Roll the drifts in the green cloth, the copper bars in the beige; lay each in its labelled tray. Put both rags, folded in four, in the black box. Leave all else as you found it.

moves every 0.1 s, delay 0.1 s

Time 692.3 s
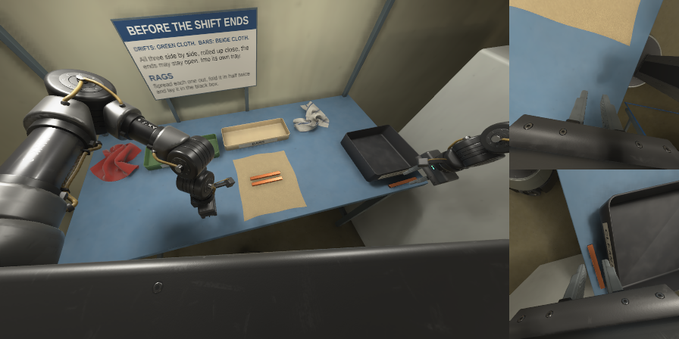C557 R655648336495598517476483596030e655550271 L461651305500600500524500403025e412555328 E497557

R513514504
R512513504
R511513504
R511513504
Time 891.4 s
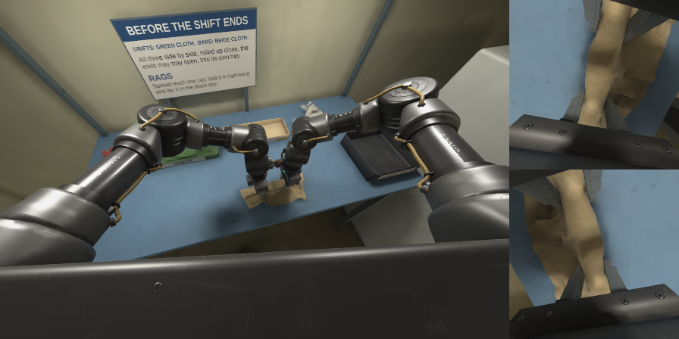C557 R531666339494600498476500597036e586562334 L505666332507600502524500403035e444573327 E497557

L500501500500500500490
hold
hold
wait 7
R499497501 L500497500
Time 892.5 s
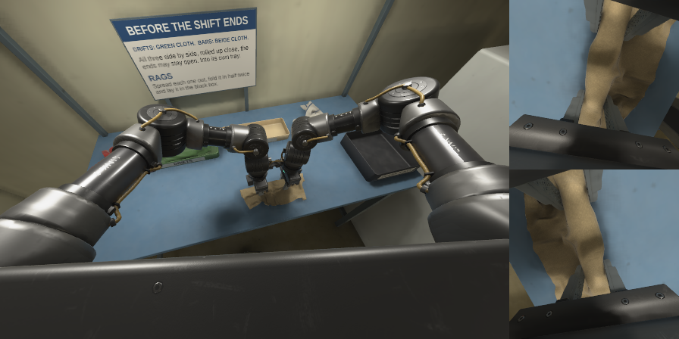C557 R531666339494600498476500597035e586562334 L505666332507600502524500403035e444573327 E497557

R499494502 L499494501
R499491503 L499491502
R499491502 L500491501
R499491501 L500491501
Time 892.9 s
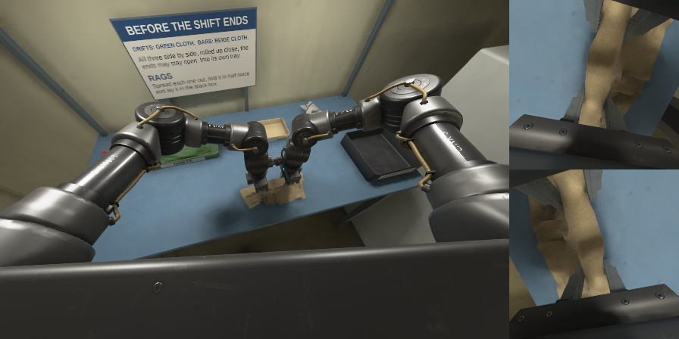C557 R531663339494600498475500597035e586560334 L505663333507600502525500403035e444571327 E497557

R499491501 L500492501
L500494501
hold
hold
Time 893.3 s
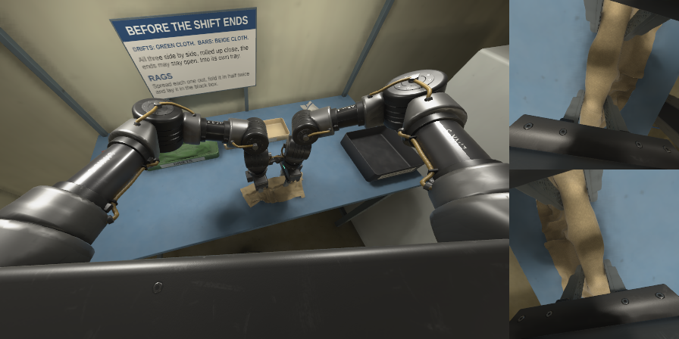C557 R531661340494600498476500597035e586558334 L504661333507600502524500403035e444570327 E497557

R500499500
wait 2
B502500500
B504500500
B506500500
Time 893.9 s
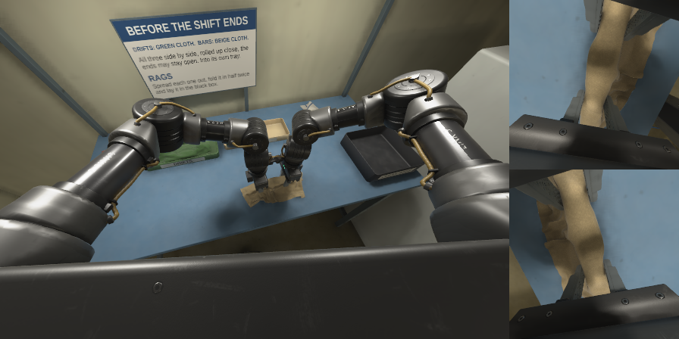C557 R531661340494600498476500597035e586558334 L504661333507600502524500403035e444570328 E497557

B507500500
B508500500
L500498499 B509500500
R499498500 B509500500
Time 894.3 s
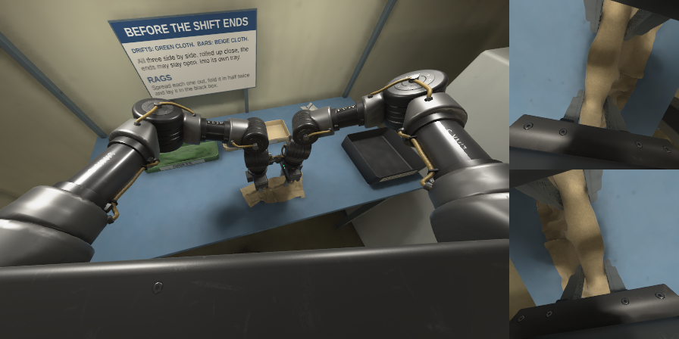C557 R531661340494600498476500597035e586558334 L504660333507600502525500403035e444570327 E497557

L500499499 B510500500
B510500500
R500500500 B510500500
B510500500
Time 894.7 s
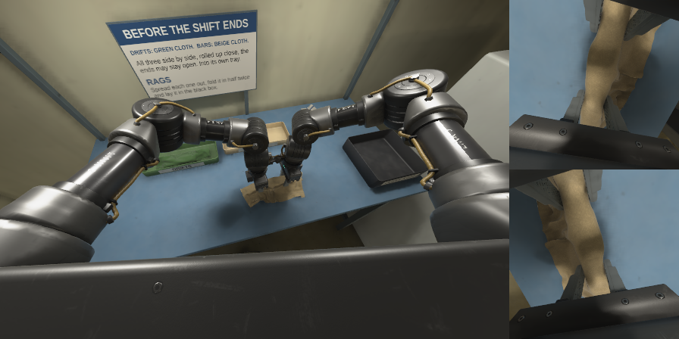C557 R531661340494600498475500597035e586558334 L504660333507600502525500403035e444570327 E497557

B510500500
B508500500
B507500500
B506500500
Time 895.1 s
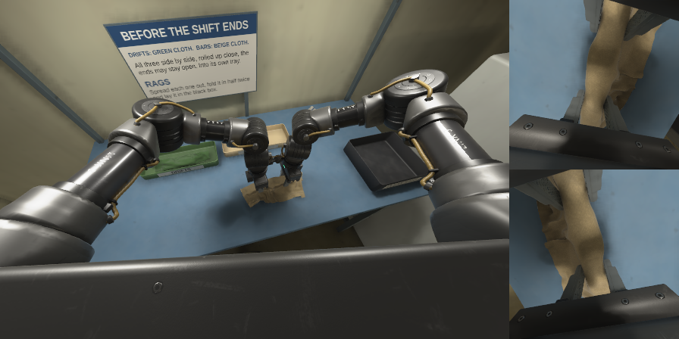C557 R531661340494600498475500597035e586558334 L504660333507600502525500403035e444570327 E497557

B505500500
B503500500
hold
B501500500
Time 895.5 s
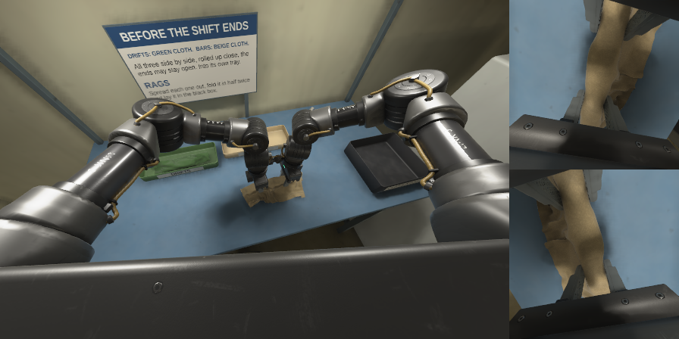C557 R531661340494600498475500597035e586558334 L504661333507600502525500403035e444570327 E497557

B502500500
B503500500
B505500500
B507500500
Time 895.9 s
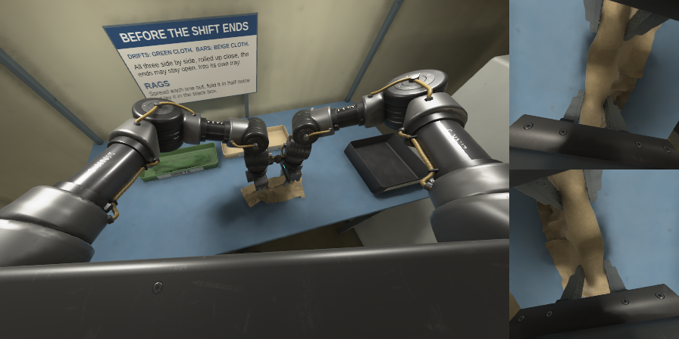C557 R531661340494600498475500597035e586558334 L504660333507600502525500403035e444570328 E497557

B508500500
B508500500
B509500501
B510500501
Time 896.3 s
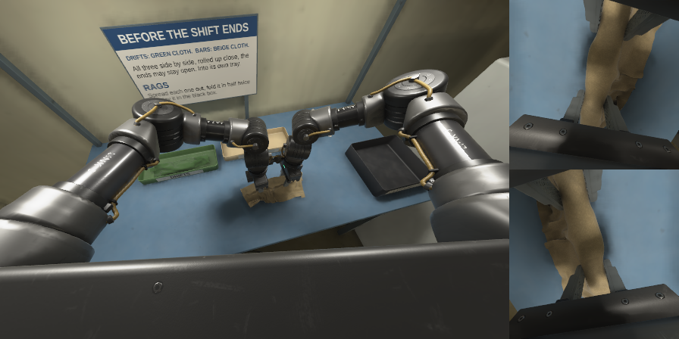C557 R531661340494600498475500597035e586558334 L504660333507600502525500403035e444570328 E497557

B510500500
B510500500
B510500500
B510500500
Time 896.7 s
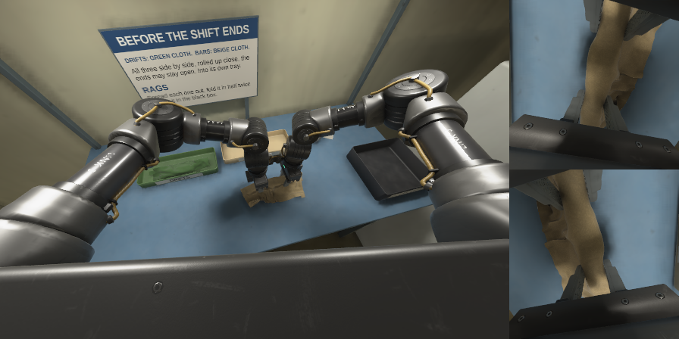C557 R531661340494600498475500597035e586558334 L504660333507600502525500403035e444570327 E497557

B508500500
B507500500
B506500500
B505500500
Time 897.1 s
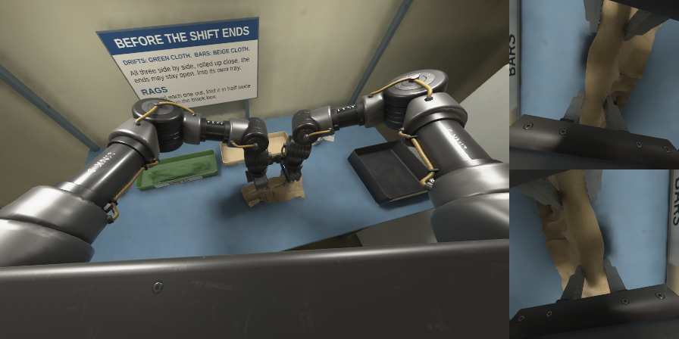C557 R531661340494600498475500597035e586558334 L504660333507600502525500403035e444570327 E497557

hold
hold
B501500500
B503500500
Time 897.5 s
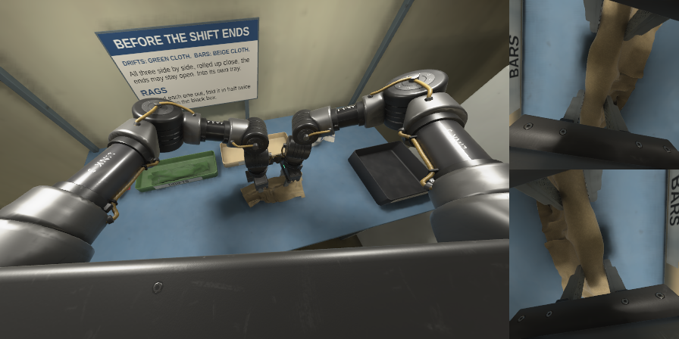C557 R531661340494600498475500597035e586558334 L504660333507600502525500403035e444570328 E497557

B506500500
B508500500
B509500500
B509500500
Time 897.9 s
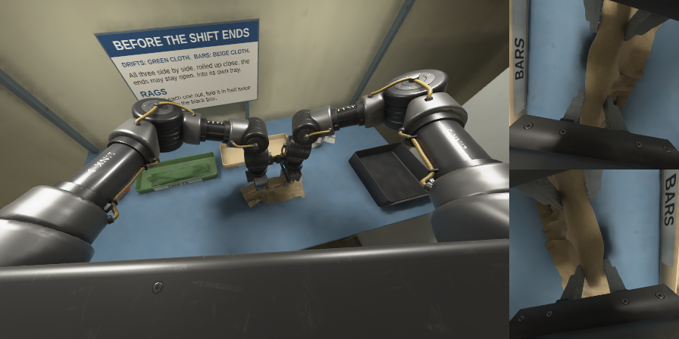C557 R531661340494600498475500597035e586558334 L504660333507600502525500403035e444570327 E497557

B509500500
B509500500
B507500500
B505500500
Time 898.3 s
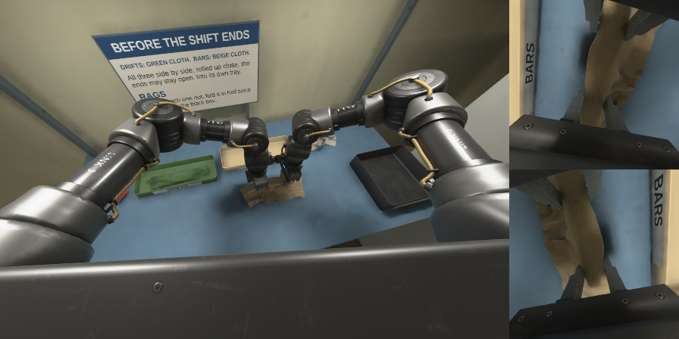C557 R531661340494600498475500597035e586558334 L504660333507600502525500403035e444570327 E497557

B503500500
hold
hold
R500499499500500500500 L500499499500500500500
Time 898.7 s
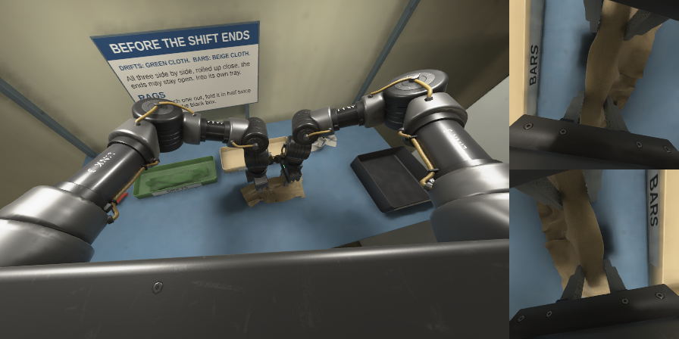C557 R531661340494600498475500597035e586558334 L504660333507600502525500403035e444570327 E497557

hold
R499499500 L499499500
R496494502 L496494502
R491487504501500500500 L491487504501500500500
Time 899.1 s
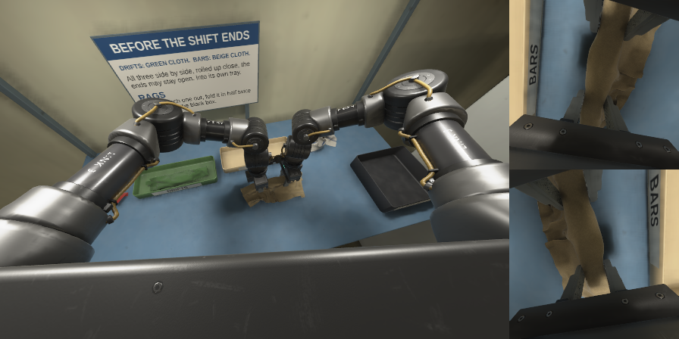C557 R530660340494600498475501597035e585558334 L504660333507600502525500403035e443569327 E497557

R488483506502500500500 L488484506
R488484506 L488484506501500500500e490482504
R488484506501500500500 L488484506501500501500e492478504
R489484506501500501500 L489484506501500501500e493478504
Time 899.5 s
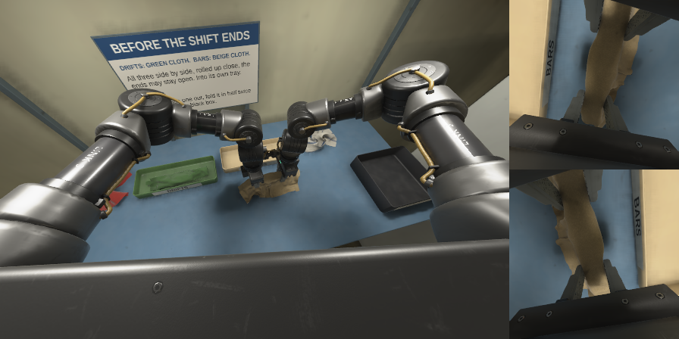C557 R526653343494600500475499597035e582553335 L499653336506600504525502403035e439563329 E497557

R490484506502500501500 L490485506501500500500
R489484506 L489484506501500500500
R491485509 L491485509501500501500
R494487513502500500500 L494487513502500501500
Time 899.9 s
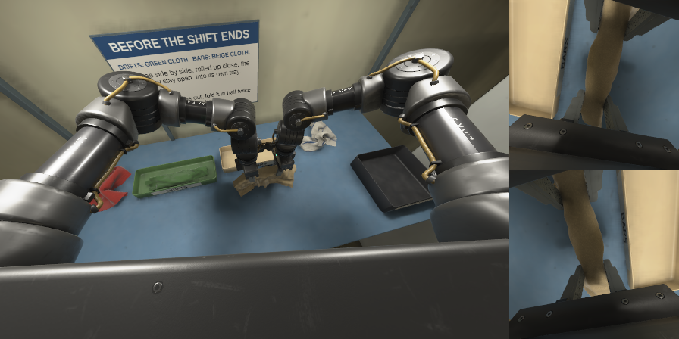C557 R521646346493600501475497597035e579549336 L495646339506600505525504403035e435556330 E497557

R496488515 L496488515
R497488515502500501500 L497488515502500500500
R496488514502500501500 L496488514
R496488515 L496489515502500501500
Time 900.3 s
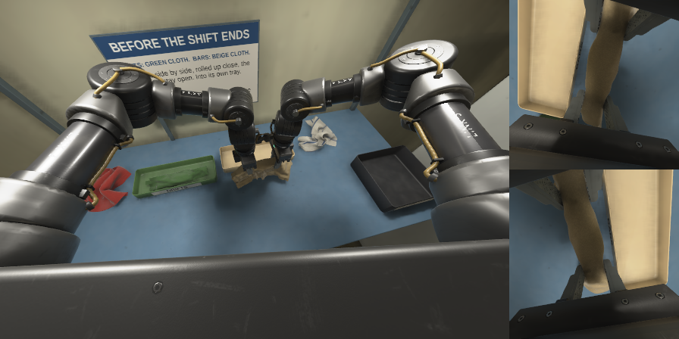C557 R519641352492600504475494597035e578545336 L493641346506600508525506403035e433552330 E497557

R494492519502500500500e490492501 L494492519502500501500
R493496525503500500500e489495502 L493496525502500501500
R493499528503500501500e487500501 L493499528503500500500
R493501528502500501500e486502501 L493501528503500500500
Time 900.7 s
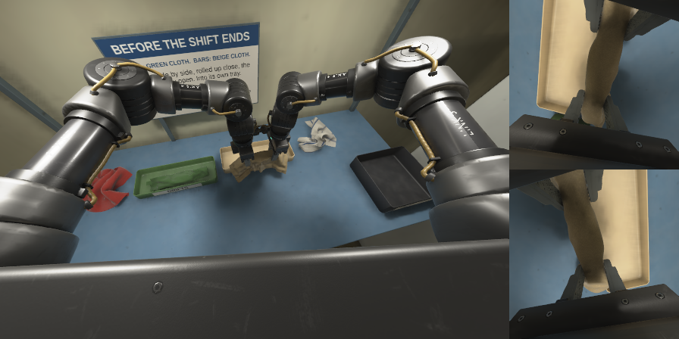C557 R517641363492599507475491596035e573545337 L490640356504599511525509404035e434551330 E497557

R493500528503500501500e487502501 L493500528502500501500
R493497528e485501501 L493497528503500501500
R493499527503500501500 L493499527
R493499526503500501500 L493499526503500500500
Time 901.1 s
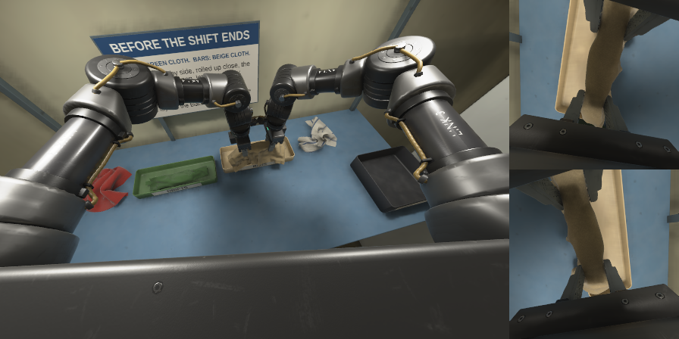C557 R514640375490599510475488596035e567545337 L487640368504599514525512404035e436550330 E497557

R494501523503500500500 L494501523
R495504518502500500500 L495504518502500501500
R496505515502500500500 L496505515502500501500
R497504514502500501500 L497504514
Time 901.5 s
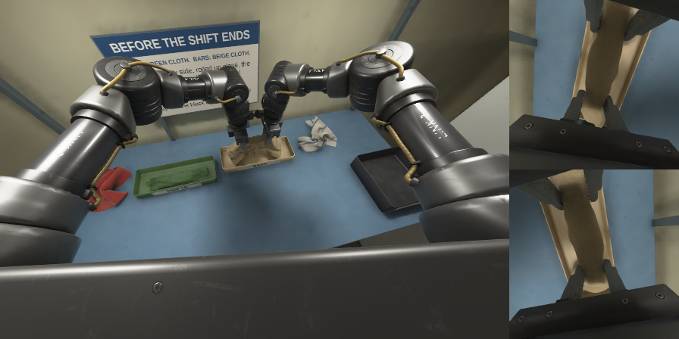C557 R512642383490599513476485596035e561548337 L485641377503599517524516404035e439551330 E497557

R497504513502500501500 L497504514502500500500
R497504513502500500500 L496504513
R497503509 L497502509502500501500
R499500503501500500500
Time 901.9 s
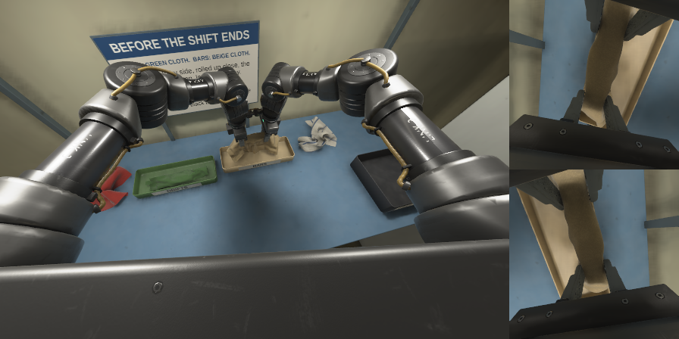C557 R510644389490598515476483595035e556551336 L484643382502598519524518405035e441553330 E497557

L500499499
hold
hold
R500499500
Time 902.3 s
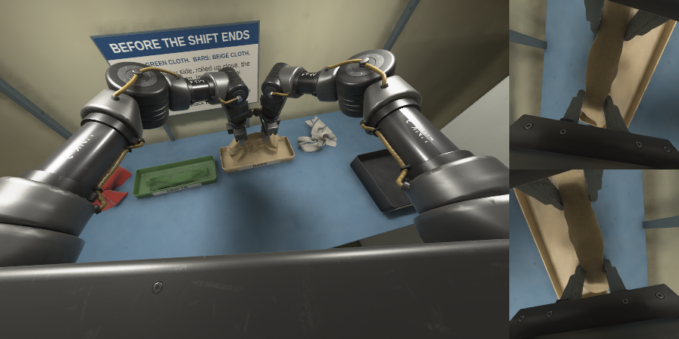C557 R510644389489598515476482595035e557551337 L484643382502598519524518405035e441553330 E497557

hold
hold
hold
hold
R500499499
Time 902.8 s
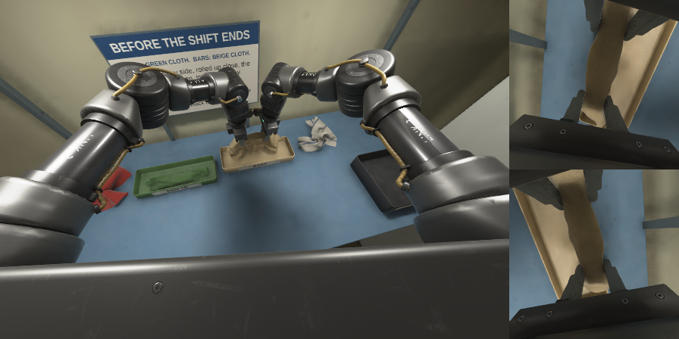C557 R510644389489598515476483595035e557551337 L484643382502598519524518405035e441553330 E497557

hold
hold
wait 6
R500502501505500501500 L500502501504500501500
R499504503509500502500 L499504503509500502500
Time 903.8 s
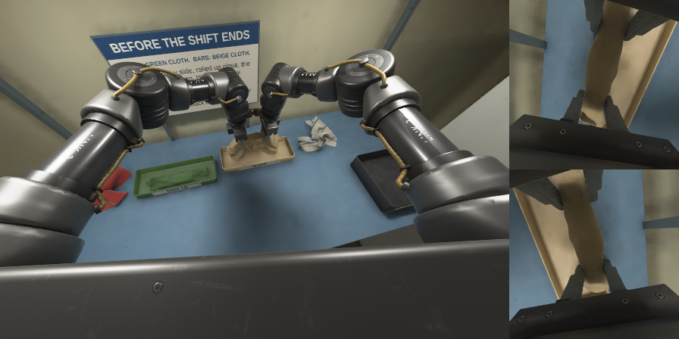C557 R510644389489598518476480595035e558551337 L484644383502598521524520405035e441553330 E497557

R499506504511500503500e518501500 L499506503512500503500
R499505503511500503500 L499505503511500503500
R500504499507500502500 L500505499507500502500
R501504495 L501504495
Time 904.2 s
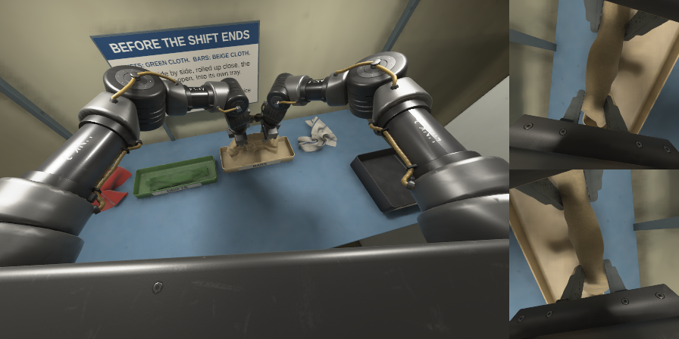C557 R510647390485594531477466591035e564552337 L484646384498594535523535409035e438555330 E497557

R501504493 L501504493e500500500
R502504493 L501505493499500500500
R503505490498500499500 L502506490497500499500
R504507487496500499500 L503507487496500499500
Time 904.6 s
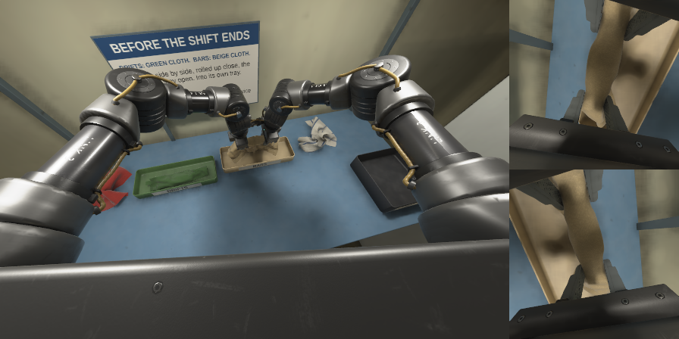C557 R511649387486594530477467592035e566553337 L484649381499594534523533409035e438556330 E497557

R503508486495500499500 L503508485495500499500
R504508485494500498500 L503508485494500499500
R504509486494500498500 L503509486494500498500
R503510487493500498490 L503510488493500498500
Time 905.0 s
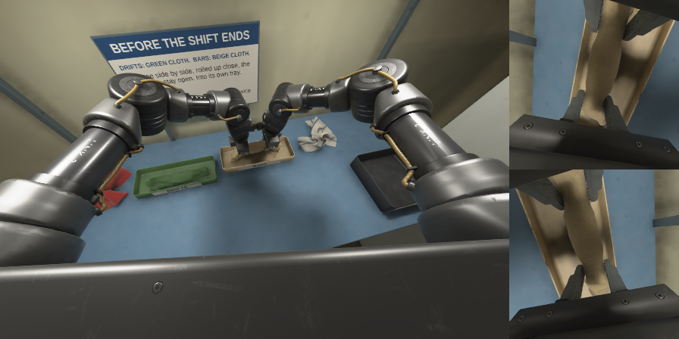C557 R512653382488597522476475594026e566555337 L486653375501597526524525406025e438559330 E497557

R502512489493500498489 L503511490493500498490
R501508494 L502508494
R500503498498500500500
hold
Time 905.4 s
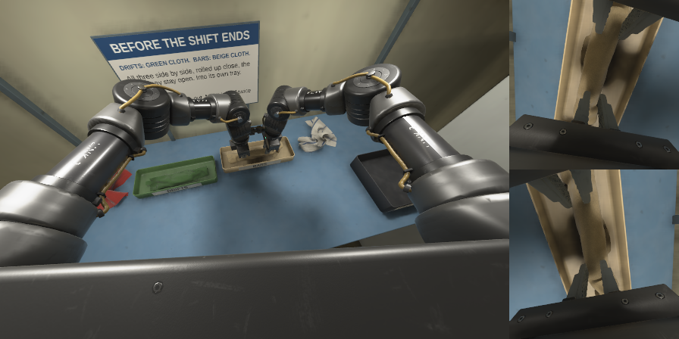C557 R513656379489598516476482595015e564557337 L486656372502598520524519405015e438561329 E497557

hold
R505490499499500499507 L497491498497500499507
R510479500498501498515 L495482496493500499515
R511474501497501498500 L494478495491500499500
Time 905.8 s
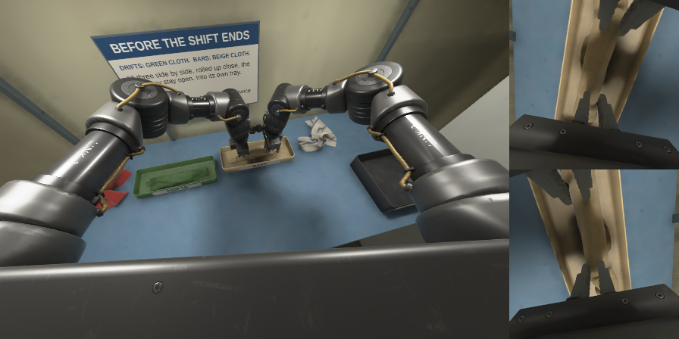C557 R515652379490598514476484596017e565554337 L485652371503599515525514404029e437558330 E497557

R514476500497500498500 L495479494492500498500
R525478503499500498500 L496481495495500499500
R536482507502500499500 L497484494
R542484509503501499500 L499485494
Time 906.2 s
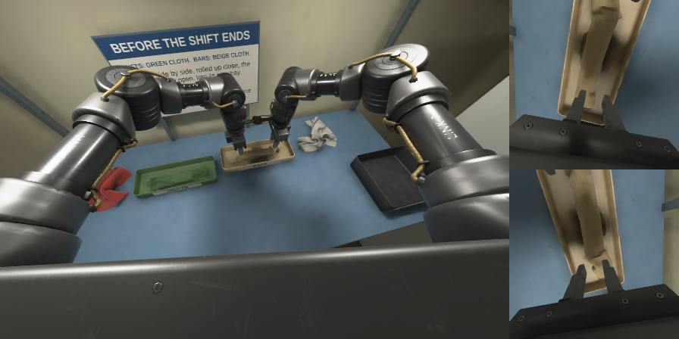C557 R525642380493599513476485596030e574547337 L484644369505600508525506403030e435553330 E497557

R544485509503501499500e534484494 L499486493
R544484509502500499500e533484493 L499486493e494489501
R543484509502500499500e532486492 L498486493
R542483510503500499500e531487491 L498485494
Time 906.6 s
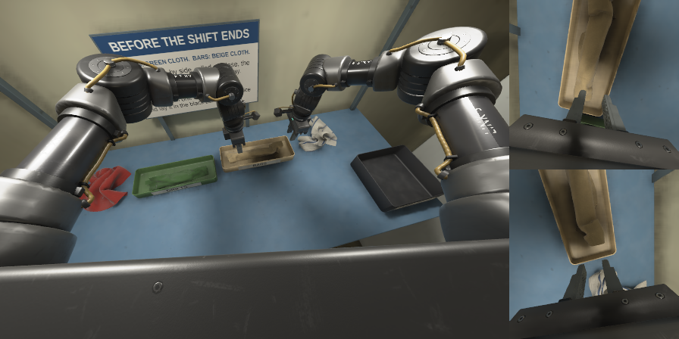C557 R543635384494598517476482595030e588540334 L483637366504600508524506403030e432549330 E497557

R540487508503500499500e528490490 L498488494e496488501
R525491505 L500492496e497489500
L500498498
R500500500
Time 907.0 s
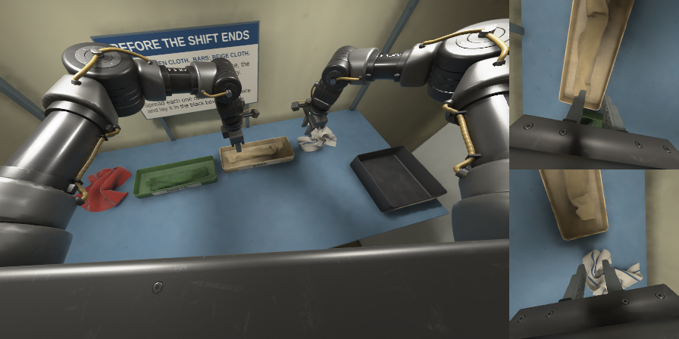C557 R554631387494598520476479595030e595537331 L482634365504600508525507403030e430545331 E497557

hold
hold
hold
L502500499
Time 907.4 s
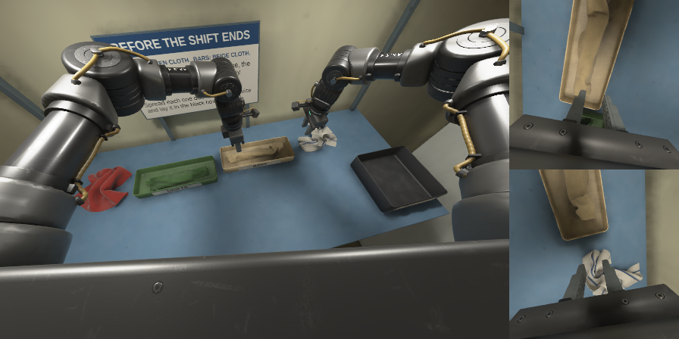C557 R554631387495598520476479595030e596537331 L483634365504600508525506403030e430545330 E497557

hold
hold
hold
R499499494499500502500 L481498493499500500500
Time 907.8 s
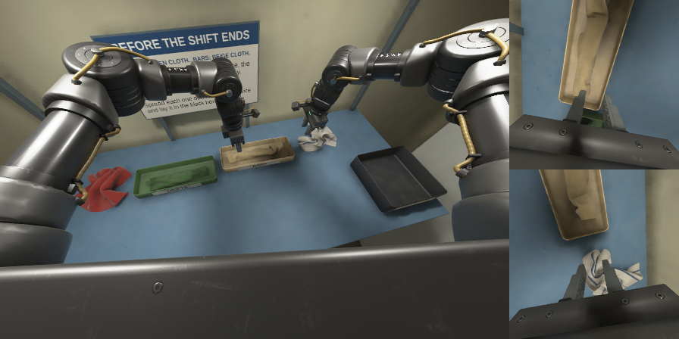C557 R554631387495598520476479595030e595537331 L483634365504600508525506403030e431545330 E497557

R499497487499500503503 L462497487
R498496483498499504500 L452496484499500501500e454488493
R496495483498499504500 L452496483498500501500e459482491
R497496484498500504500 L453496484498500501500
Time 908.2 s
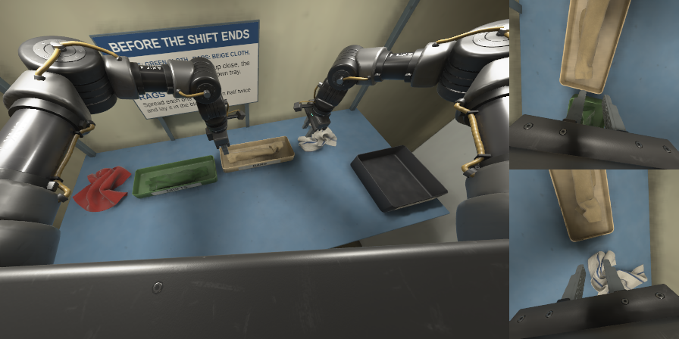C557 R554629381490598517477480595033e601536329 L465631359503600506524505403030e414540328 E497557

R498496485498500504503 L454496484498500501500
R498498484498499504500 L454498484497500501500
R498497485498499504500 L453497485497500501500
R497496484498500504500 L453496484498500502500
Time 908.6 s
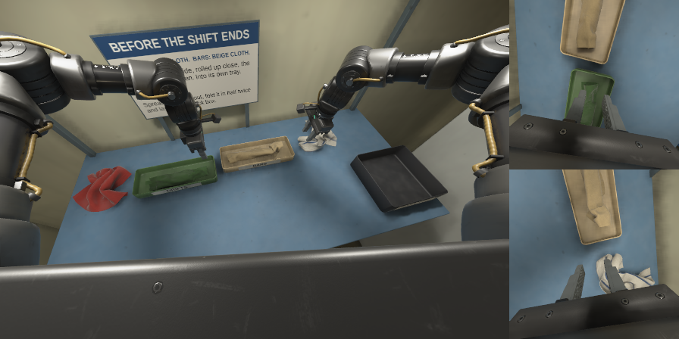C557 R553628374484598515477482596036e607536326 L445630352502600503524502403030e395538321 E497557

R498496484498500505504 L453496484e465493481
R499496484498499505500 L454496484498500501500e465492479
R499497484497499504500 L454497484498500501500e466493477
R496498483496500506500 L455499486e467499476
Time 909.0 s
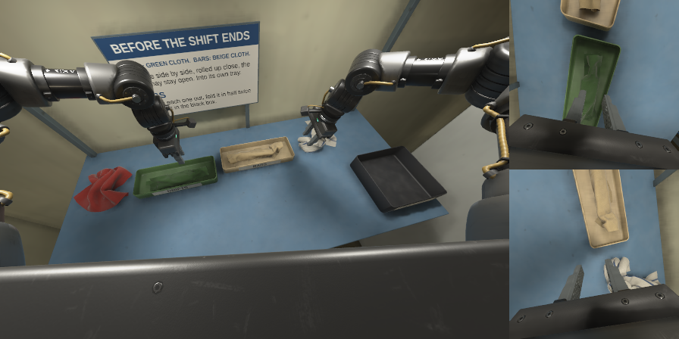C557 R552627367477597512478483596040e612537323 L425629345500600501524501403030e380536313 E497557

R494498483496501508500 L454500488e467501474
R494499482496501508500 L455500489e469500473
R495499482496501508503 L454500488e470500471
R494498482496501509500 L455500489e474500472
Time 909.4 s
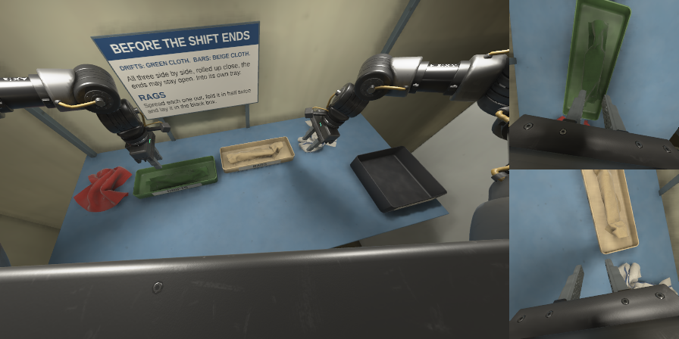C557 R550626360467594507481486597043e619539319 L406629340501600501524500403030e366536301 E497557

R494498482495501509500 L454501488
R494499482495500509500 L455500489
R494498483496500509500 L455500489
R495498483496501509500 L455501489
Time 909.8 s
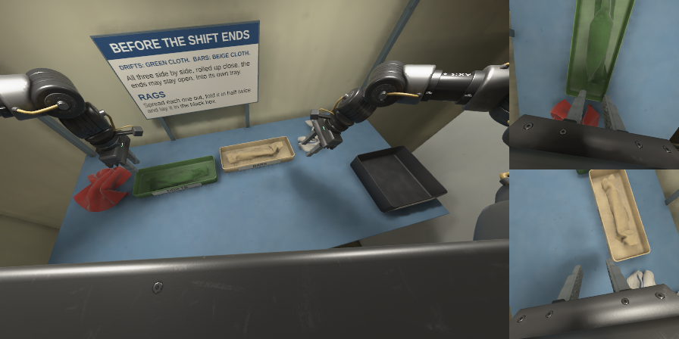C557 R547624352455589501483490598043e625542315 L387629335501600500524500403030e356537288 E497557

R495499483496501508500e512506490 L455501488
R495499482496501508500e513504490 L455500489
R495498483496501508500 L457500490
R497499490497500505500 L473501493
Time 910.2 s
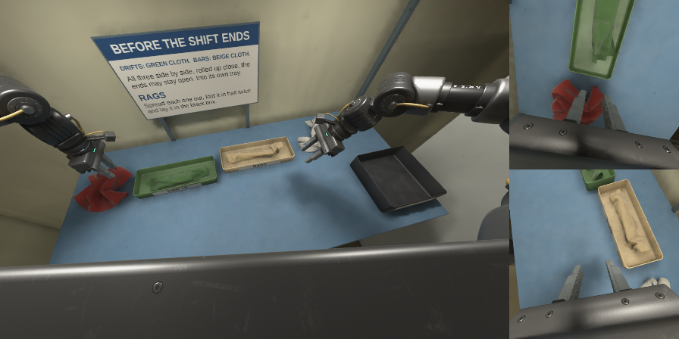C557 R545624345444583497486494599043e630546311 L368629331501600500524500403030e349539277 E497557

R499500497
hold
hold
hold
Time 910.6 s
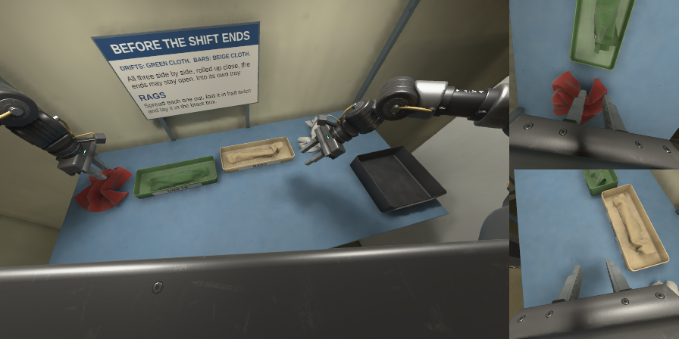C557 R544624344443582496486495599043e630546310 L365629330500600500524500403030e349539276 E497557

hold
L491503498500508500500
L482506497500515500500
L478507496500518500500
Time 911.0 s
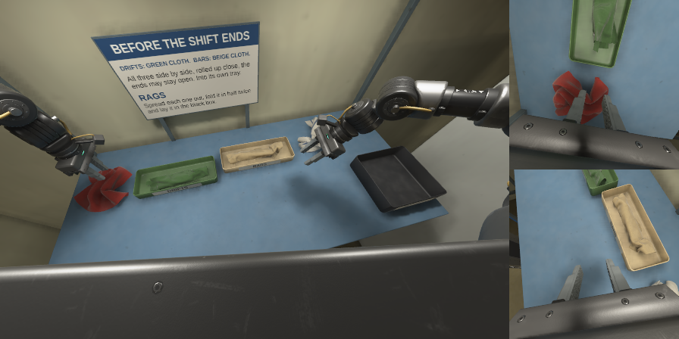C557 R544624344443582496486495599043e630546310 L362630330500600500514500401030e348540275 E497557

L478507496500519500500
L478507496500519500500
L479507496500518500500
L479507496500518501500
